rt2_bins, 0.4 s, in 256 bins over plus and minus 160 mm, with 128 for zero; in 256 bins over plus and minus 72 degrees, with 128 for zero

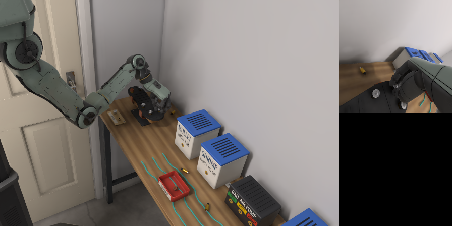R 660 -105 117, 0 0 -100, 31 -95 0, 3, tips 10 45 147, 31 62 148, 8 72 150, -13 50 69. Base. Camera -297 -787 1014, 66 43 -62, 60 -79 9

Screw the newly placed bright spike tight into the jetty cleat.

0 128 128 128 128 128 128 255 123 118 135 129 131 130 128 135 132 128 130 127 128 128 128
